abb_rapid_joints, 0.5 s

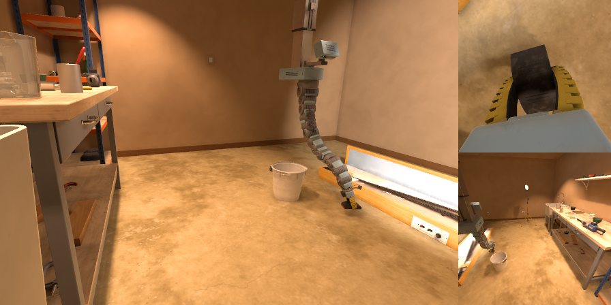R joints 21 6 -8 15 7 -24 -80, 604 55 78, 19 34 -92, 88 -48 0, 61. Torso joints 24. Base. Camera 1631 -1504 929, -85 45 -27, 46 89 2
MoveAbsJ [21.1,5.7,-8.4,14.7,6.5,-24.0,-80.0], vmax, fine, tool0;
g_MoveTo 61.0;
Set_torso [24.3];
Set_base [0.0,0.0,0.0];

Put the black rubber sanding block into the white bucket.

MoveAbsJ [21.0,5.6,-8.5,15.2,6.4,-24.6,-79.7], vmax, fine, tool0;
g_MoveTo 52.3;
Set_base [0.0,-0.3,0.0];
